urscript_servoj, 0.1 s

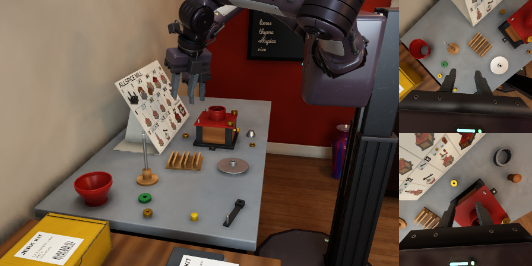R joints 122 13 -128 90 -60 32 21, 520 -74 163, -1 0 -100, -59 -81 0, 44. L joints 152 63 -133 111 -76 27 -92, 478 296 302, 24 -19 -95, -73 -68 -5, 40. Torso joints 702. Base. Camera 252 1127 553, 19 -90 -40, -98 -21 -1
servoj([2.1345, 0.2313, -2.2419, 1.5730, -1.0404, 0.5533, 0.3614]) # right
rq_move(153) # right
servoj([2.6561, 1.1048, -2.3195, 1.9327, -1.3318, 0.4686, -1.6141]) # left
rq_move(162) # left
set_torso([0.702])
set_base([0.000, 0.000, 0.0000])

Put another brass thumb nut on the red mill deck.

servoj([2.0487, 0.1683, -2.2553, 1.4281, -1.0329, 0.5469, -0.0425]) # right
servoj([2.6553, 1.1036, -2.3190, 1.9332, -1.3309, 0.4689, -1.6126]) # left
set_base([0.000, 0.000, 0.0003])
